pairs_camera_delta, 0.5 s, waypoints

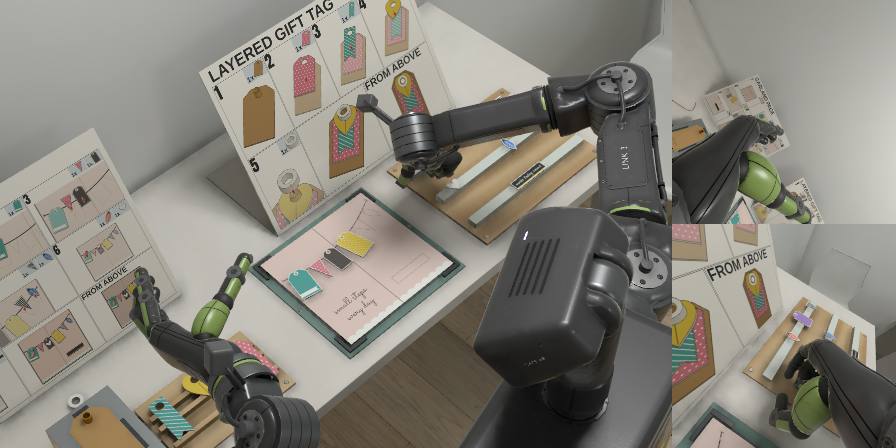R 129 -80 1845, -21 56 80, 64 -54 55, 10, tips 17 28 105, 18 64 107, 6 43 73, -10 40 64, -22 39 58. L -153 52 1198, 3 -79 61, 95 -17 -28, 96, tips 15 12 123, 21 -106 124, 4 -106 125, -13 -107 122, -28 -104 102. Base. Camera 1389, -5 -65 -76

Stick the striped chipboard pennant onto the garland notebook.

R: position x=+72 y=-68 z=+53 rotation rx=-1.0 ry=+7.8 rz=-1.4 grip=+4 thumb thumb_x=+0 thumb_y=-2 thumb_z=+1 index index_x=-1 index_y=+4 index_z=+1 middle middle_x=+0 middle_y=+0 middle_z=+1 ring ring_x=+0 ring_y=+0 ring_z=+1 little little_x=+0 little_y=+0 little_z=+1 | L: position x=+0 y=+0 z=+0 | base forward=+0 left=+0 turn_left=+0.0
